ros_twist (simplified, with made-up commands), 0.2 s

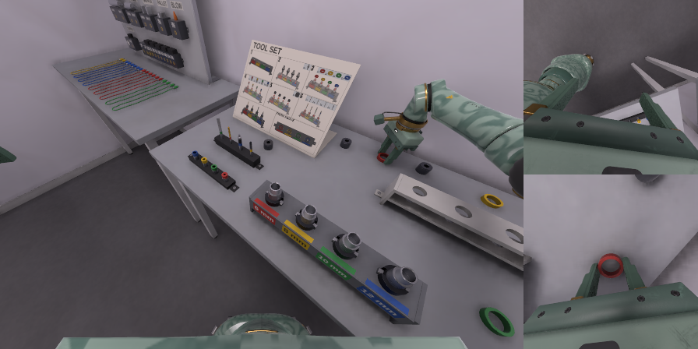R 616 -436 876, 0 0 -100, 100 -3 0, 41. L 313 401 1113, 0 1 -100, 98 19 0, 110. Base. Head 0 50. Camera 170 0 1304, 64 0 -76, 0 -100 0

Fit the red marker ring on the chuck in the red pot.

right_twist: {linear: {x: -0.024, y: 0.053, z: 0.092}, angular: {x: 0.00, y: -0.04, z: 0.00}}
right_gripper: {position: 0.031}
left_twist: {linear: {x: 0.000, y: 0.000, z: 0.000}, angular: {x: 0.00, y: 0.00, z: 0.00}}
left_gripper: {position: 0.110}
cmd_vel: {linear: {x: 0.000, y: 0.000}, angular: {z: 0.00}}
head: {pan: 0.00, tilt: 0.00}
